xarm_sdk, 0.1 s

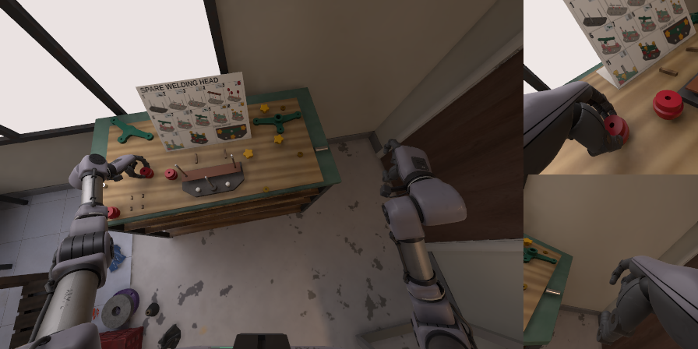R 469 -380 311, 34 -7 -94, 92 -18 34, 31, tips 15 15 109, 24 78 110, 5 43 74, -11 40 66, -27 38 59. L 546 524 54, -2 -26 -97, -100 7 0, 34, tips 14 -21 124, 22 -68 126, 5 -71 126, -11 -40 63, -27 -38 57. Base. Head 0 69. Camera 216 0 854, 36 0 -93, 0 -100 0
right.set_servo_cartesian([468.6, -379.6, 311.4, 159.9, 0.3, 78.6])
right.set_gripper_position(273)
right.move_thumb(15.2, 14.8, 109.3)
right.move_index(23.7, 77.9, 110.4)
right.move_middle(5.0, 43.4, 73.9)
right.move_ring(-11.3, 40.4, 66.2)
right.move_little(-27.1, 38.0, 59.4)
left.set_servo_cartesian([546.1, 523.8, 53.9, 179.8, -15.0, -94.0])
left.set_gripper_position(298)
left.move_thumb(14.4, -21.0, 124.1)
left.move_index(22.3, -67.7, 125.6)
left.move_middle(5.0, -71.5, 125.6)
left.move_ring(-11.4, -40.2, 62.7)
left.move_little(-27.1, -37.7, 56.8)
base.move(0.0, 0.0, 0.0)
head.move(0.1, 68.6)

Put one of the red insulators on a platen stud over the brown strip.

right.set_servo_cartesian([468.6, -379.6, 311.3, 159.9, 0.3, 78.6])
right.set_gripper_position(272)
right.move_thumb(15.2, 15.0, 109.4)
right.move_index(23.6, 78.2, 110.6)
right.move_middle(5.0, 43.7, 73.2)
right.move_ring(-11.4, 40.3, 65.4)
right.move_little(-27.1, 38.0, 59.5)
left.set_servo_cartesian([546.1, 521.8, 69.9, 179.8, -15.0, -94.0])
left.set_gripper_position(169)
left.move_thumb(16.6, -44.2, 118.3)
left.move_index(21.3, -55.7, 122.5)
left.move_middle(5.0, -58.5, 120.7)
left.move_ring(-11.4, -40.2, 59.7)
left.move_little(-27.1, -37.7, 55.2)
base.move(-0.1, 0.3, 0.0)
